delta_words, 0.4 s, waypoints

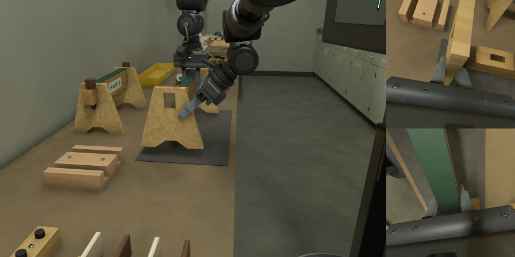R -8 255 1073, 0 100 0, -99 0 13, 30. L -24 260 815, -70 71 10, 13 -1 99, 20. Camera 395, 0 35 94, 100 0 0

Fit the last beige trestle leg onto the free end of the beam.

R right 1 up 3 near 1 tipaway 0 close 30 L right 23 down 20 away 6 tipaway 0 close 20
